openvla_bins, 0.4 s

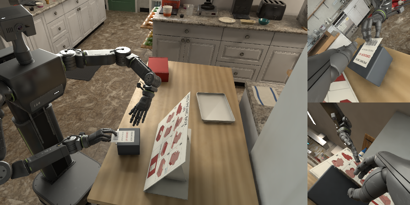R -204 173 1045, 85 27 46, 49 -74 -47, 28, tips 12 19 104, 20 59 105, 5 60 105, -8 34 55, -18 33 50. L -70 77 1094, -7 83 55, 43 -47 77, 23, tips 47 -87 62, 22 -121 81, 4 -125 91, -15 -122 82, -34 -103 71. Base. Camera 1757, 3 -77 -63

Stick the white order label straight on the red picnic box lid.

128 128 128 128 128 128 46 128 132 128 128 123 128 128 122 128 128 128 128 128 128 128 128 128 128 128 128 128 74 128 128 128 128 128 128 128 128 128 128 128 128 128 128 128 128 128 128
